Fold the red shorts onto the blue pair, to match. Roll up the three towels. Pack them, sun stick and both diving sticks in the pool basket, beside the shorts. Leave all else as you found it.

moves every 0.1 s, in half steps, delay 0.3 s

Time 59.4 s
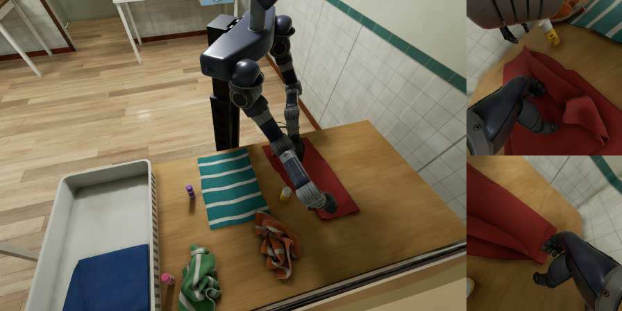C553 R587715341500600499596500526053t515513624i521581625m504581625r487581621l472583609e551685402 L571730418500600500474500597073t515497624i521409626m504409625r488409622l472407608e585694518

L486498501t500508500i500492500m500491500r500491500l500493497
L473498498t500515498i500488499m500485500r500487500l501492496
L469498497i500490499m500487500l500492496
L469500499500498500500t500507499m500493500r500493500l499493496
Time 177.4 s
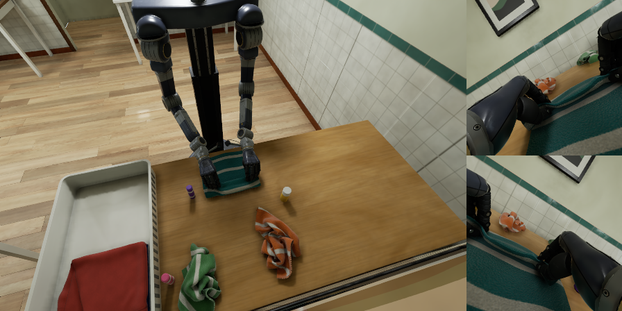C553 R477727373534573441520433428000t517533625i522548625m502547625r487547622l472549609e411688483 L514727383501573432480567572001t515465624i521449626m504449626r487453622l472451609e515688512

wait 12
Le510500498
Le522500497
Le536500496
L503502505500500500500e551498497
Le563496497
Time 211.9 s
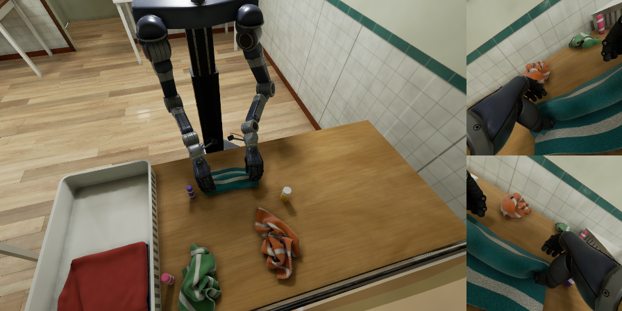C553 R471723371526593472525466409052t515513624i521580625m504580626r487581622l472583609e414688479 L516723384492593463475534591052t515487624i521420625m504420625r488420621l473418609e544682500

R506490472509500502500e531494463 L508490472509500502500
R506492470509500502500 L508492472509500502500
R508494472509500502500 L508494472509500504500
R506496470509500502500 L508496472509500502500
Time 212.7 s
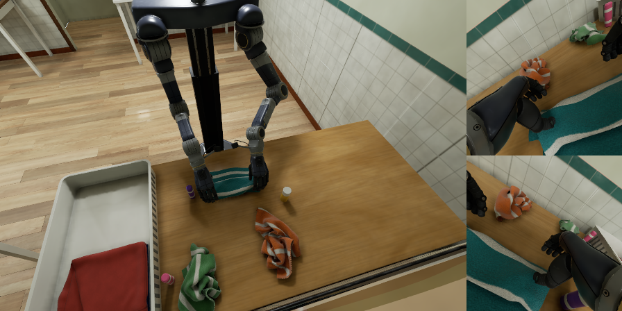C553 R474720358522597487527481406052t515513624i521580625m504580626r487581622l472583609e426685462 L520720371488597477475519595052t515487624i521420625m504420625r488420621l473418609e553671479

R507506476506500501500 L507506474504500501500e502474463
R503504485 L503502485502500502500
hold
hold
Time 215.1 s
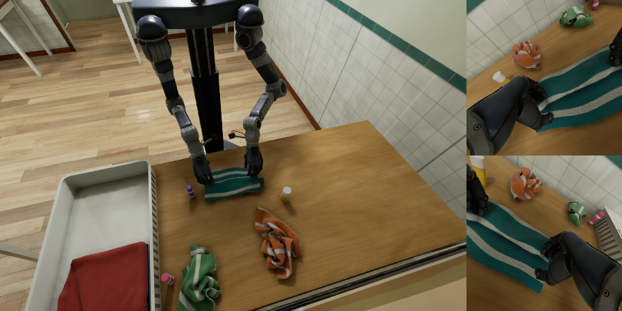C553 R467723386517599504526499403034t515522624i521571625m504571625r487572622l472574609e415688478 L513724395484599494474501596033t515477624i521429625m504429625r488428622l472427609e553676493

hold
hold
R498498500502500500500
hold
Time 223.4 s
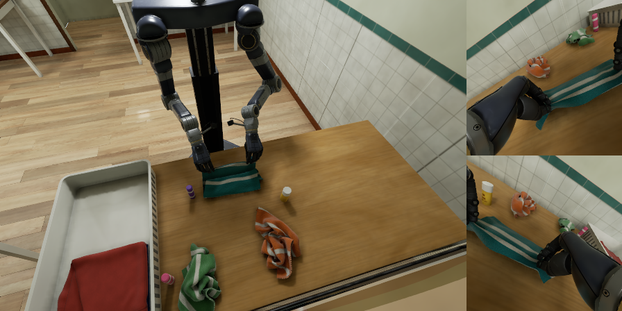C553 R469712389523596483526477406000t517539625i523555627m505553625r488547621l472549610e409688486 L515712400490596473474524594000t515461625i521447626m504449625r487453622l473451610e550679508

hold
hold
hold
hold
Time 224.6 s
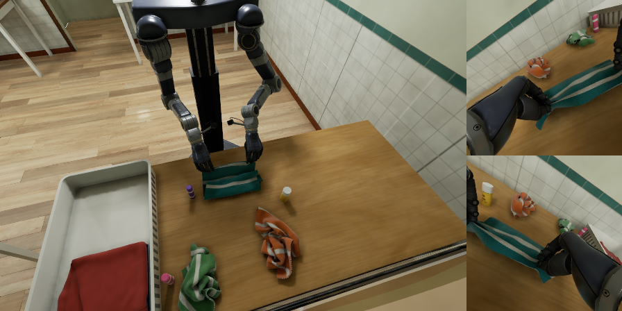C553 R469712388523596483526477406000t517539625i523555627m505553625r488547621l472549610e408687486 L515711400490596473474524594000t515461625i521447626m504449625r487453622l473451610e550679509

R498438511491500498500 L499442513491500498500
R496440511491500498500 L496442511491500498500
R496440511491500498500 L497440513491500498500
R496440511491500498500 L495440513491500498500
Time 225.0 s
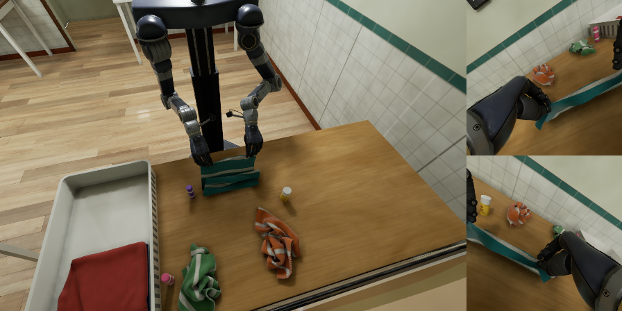C553 R468698390524594475525469408000t517539625i523555627m505553625r488547621l472549610e408687487 L514698402491594466475531592000t515461625i521447626m504449625r487453622l473451610e551678510

R496440511491500498500 L497440513491500498500e507496492
R496440511491500498500 L495442513491500498500e508496488
R495440513491500498500 L495442515493500497500
R495440515493500497500 L497440515493500497500
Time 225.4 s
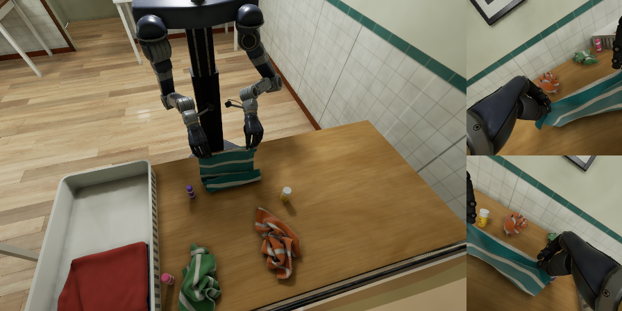C553 R468685392526592469524463410000t517539625i523555627m505553625r488547621l472549610e409687486 L513685404493591460475537589000t515460625i521447626m504449625r487453622l473451610e552678509

R495440515493500497500 L495440515493500497500
R495442515493500497500 L493442516493500497500
R496442517494500499500 L494442518491500498500
R496440517494500499500 L496440517491500498500
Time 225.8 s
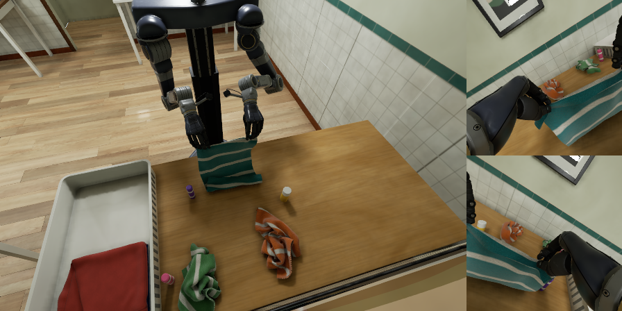C553 R467671394528589464523457413000t517539625i523555627m505553625r488547621l472549610e411688483 L513671407494589455476543587000t515460625i521446626m504449625r487453622l473451610e552678505

R494440518491500498500 L496440517493500497500e513486458
R494446518493500497500 L495444515493500497500e517482455
R496468511 L496466511e511490473
R497490505498500500500
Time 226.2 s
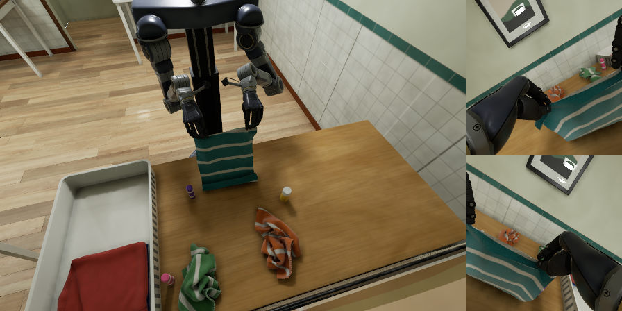C553 R466658398529586459523452415000t517540625i523555627m505553625r488547621l472549610e415688477 L512658410496586450477548584000t515460625i521446626m504449625r487453622l473451610e553677498

R498498502 L498498502
hold
hold
hold
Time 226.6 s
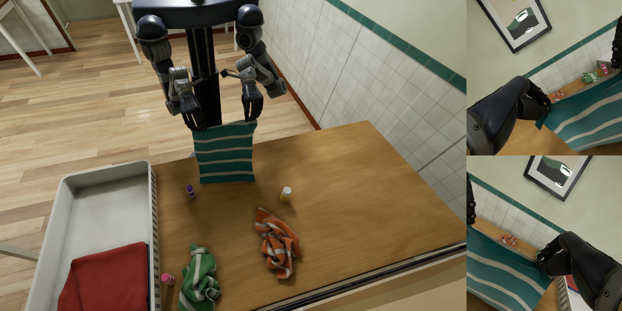C553 R466652399529585457522450417000t517540625i523555627m505553625r488547621l472549610e417688475 L511652412496585448477550583000t515460625i521446626m504449625r487453622l473451610e554675494

B499500500
B491500500
B477500500
B462500500
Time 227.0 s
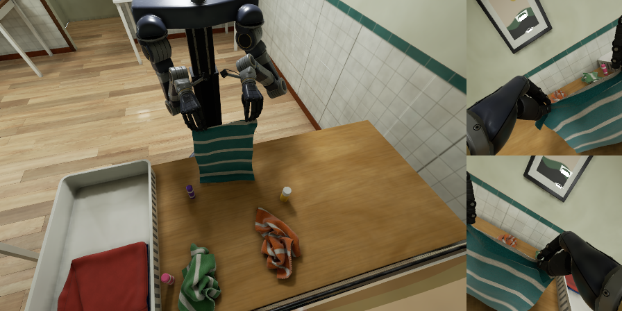C553 R466652399529585457522450417000t517540625i523555627m505553625r488547621l472549610e417688475 L511652412497585448477550583000t515460625i521446626m504449625r487453622l473451610e554675495

B452500500
B445500500
B444500500
B448500500
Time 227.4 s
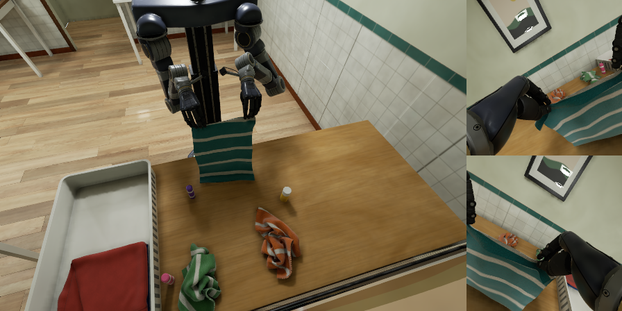C553 R463653410529585457522450416000t517540625i523555627m505553625r488547621l472549610e413688490 L509653422496585448477550584000t515460625i521446626m504449625r487453622l473451610e550675509

B456500500
B467500500
B482500500
hold
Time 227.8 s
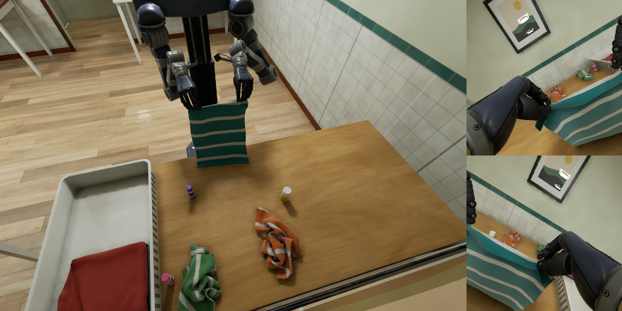C553 R456652435529585456522449417000t517540625i523555627m505553625r488547621l472549610e407688512 L502652447497585448477550583000t515460625i521446626m504449625r487453622l473451610e544675531

hold
hold
hold
hold
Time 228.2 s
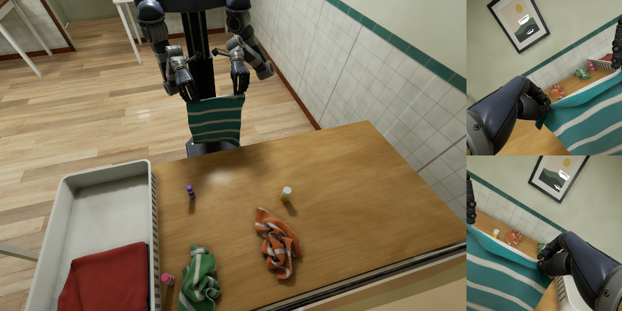C553 R454652441529585456522449417000t517540625i523555627m505553625r488547621l472549610e406688516 L500652454497585447477551583000t515460625i521446626m504449625r487453622l473451610e543675536

hold
hold
hold
hold
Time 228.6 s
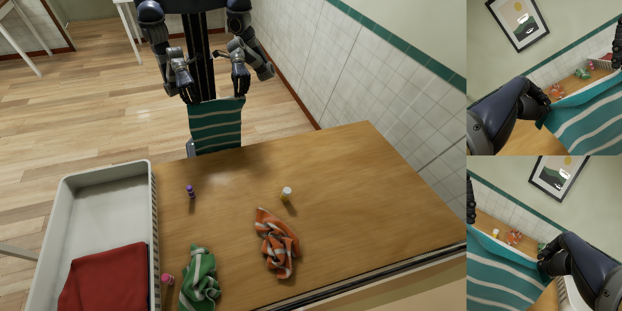C553 R455652440529585456522450417000t517540625i523555627m505553625r488547621l472549610e406688516 L500652453497585448477550583000t515460625i521446626m504449625r487453622l473451610e543675536

hold
hold
hold
hold
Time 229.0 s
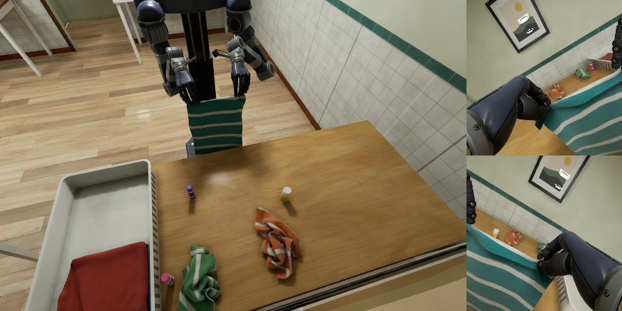C553 R455652440529585457522450417000t517540625i523555627m505553625r488547621l472549610e406688516 L500652453497585448477550583000t515460625i521446626m504449625r487453622l473451610e543675536

hold
hold
hold
hold
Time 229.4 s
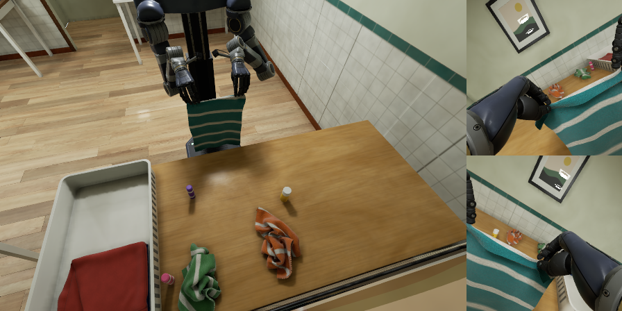C553 R455652440529585457522450417000t517540625i523555627m505553625r488547621l472549610e406688516 L500652453497585448477550583000t515460625i521446626m504449625r487453622l473451610e543675536

hold
hold
hold
hold
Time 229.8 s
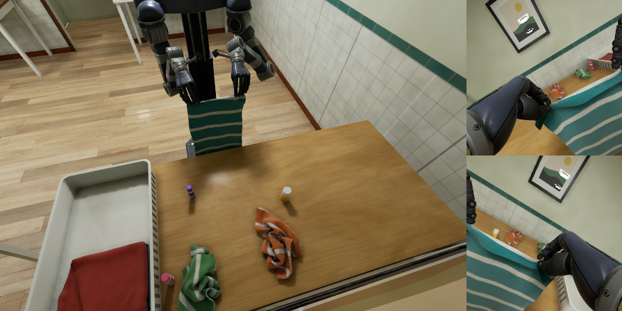C553 R455652440529585457522450417000t517540625i523555627m505553625r488547621l472549610e406688516 L500652453497585448477550583000t515460625i521446626m504449625r487453622l473451610e543675536

hold
hold
R498504502 L498504502
R498534500 L500534500
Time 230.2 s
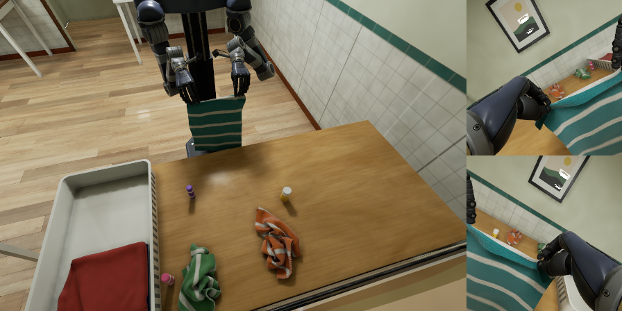C553 R455652440529585457522450417000t517540625i523555627m505553625r488547621l472549610e406688516 L500652453497585448477550583000t515460625i521446626m504449625r487453622l473451610e543675536

R500564498 L500564498e481520580
R500576498 L500574498e495508579
R501576496 L501576494e509494561
R502576489 L502576489
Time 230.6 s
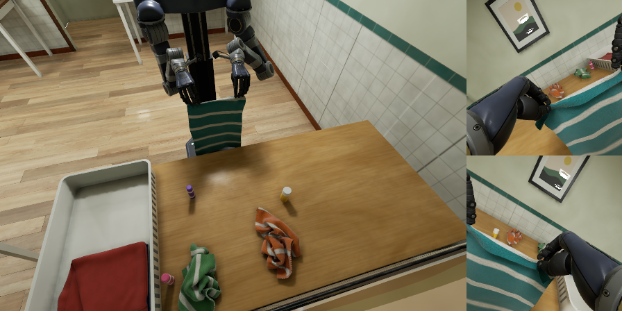C553 R455658440529585457523450416000t517540625i523555627m505553625r488547621l472549610e400688523 L500658452497585448477550583000t515460625i521446626m504449625r487453622l473451610e540678545

R501574485 L503574487
R503572485500498500500 L505574487
R503572485 L503572487
R502570483502500500500 L504570483502500502500
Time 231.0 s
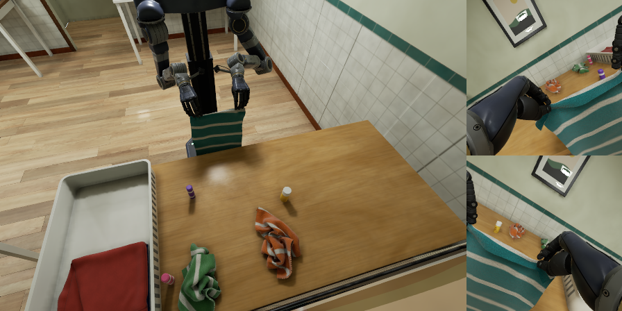C553 R455675438529585457523450417000t517540625i523555627m505553625r488547621l472549610e391686534 L501675450497585448477550583000t515460625i521446626m504449625r487453622l473451610e543676556

R504570479 L506570478
R506570470502500500500 L506570472
R507570466 L507568466502500500500
R508564461502500502500 L510564461504500501500
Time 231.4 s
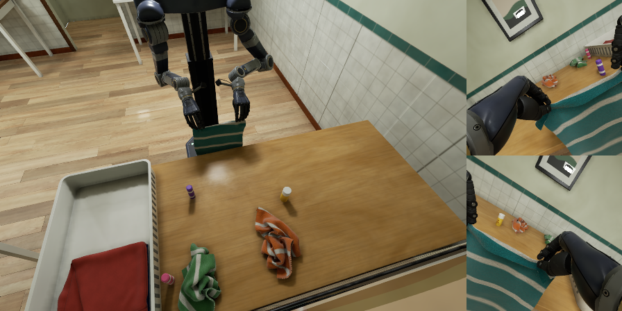C553 R456691434530586458523451416000t517540625i523555627m505553625r488547621l472549610e389685536 L502691446496586449477549584000t515460625i521446626m504449625r487453622l473451610e542676558

R509558457502500502500 L511558459
R510552453502500502500 L513550454502500502500
R511546448504500501500 L513544448
R514538442504500501500 L516540441504500499500
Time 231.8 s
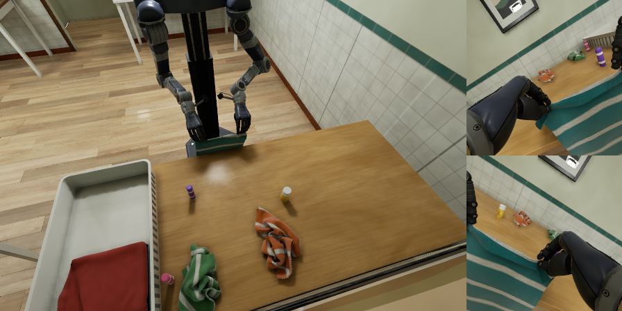C553 R459706425529587460524452415000t516540625i523555627m505553625r488547621l472549610e394687531 L504707438496587451476547585000t515460625i521446626m504449625r487453622l473451610e537680555

R517534435504500501500 L517536435504500501500
R518528433504500501500 L518528431504500501500
R518522431504500501500 L519520428504500501500e525476417
R517516429504502501500 L519512426504500501500e526468412
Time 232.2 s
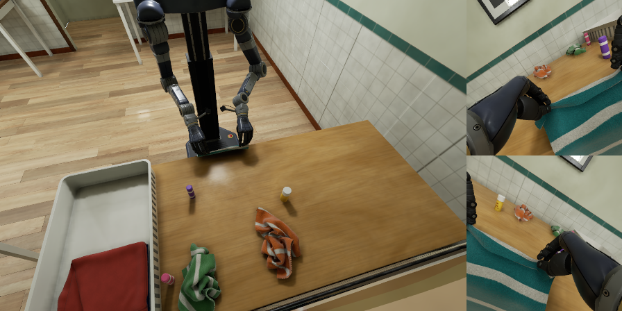C553 R462717413529588462524455414000t516540625i523555627m505553625r488547621l472549610e403688521 L507717426495588453477544587000t515460625i521446626m504449625r487453622l473451610e533681544

R517512429505502503500 L519508426504498501500e518464412
R515508429505500503500 L517504427504498501500e512460413
R514504433504500501500 L516500431504500501500e505458419
R510500459 L509496457502500502500
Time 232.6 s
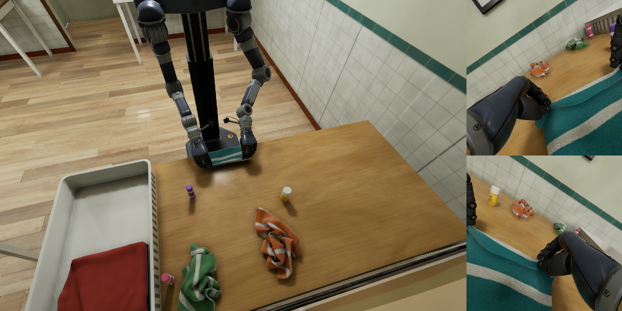C553 R466722397528590466524459412000t516539625i523555627m505553625r488547621l472549610e412686506 L511723410494590457476540588000t515460625i521447626m504449625r487453622l473451610e539675525

R502496489502500500500 L503492485
hold
hold
hold
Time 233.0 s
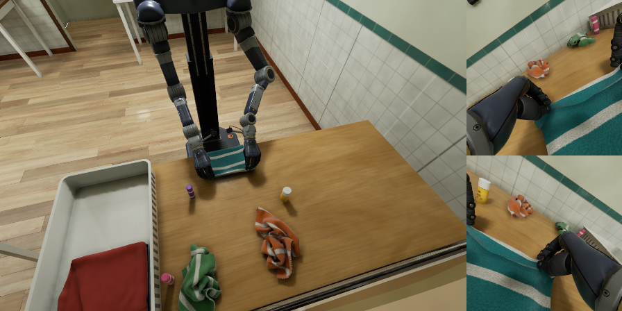C553 R469724385527591469525463411000t516539625i523555627m505553625r488547621l472549610e416682496 L514724398493592460475537590000t515460625i521447626m504449625r487453622l473451610e539669514

hold
R500500498
R500500500 L498498500
R500500502 L498498500
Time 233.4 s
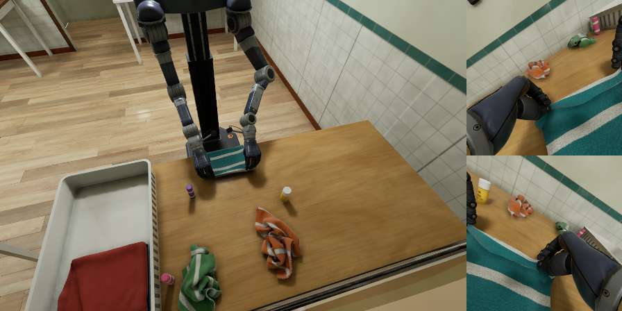C553 R469723386527591469524463411000t516539625i523555627m505553625r488547621l472549610e416682496 L514723398493591460475537589000t515460625i521447626m504449625r487453622l473451610e539669514

hold
hold
hold
hold
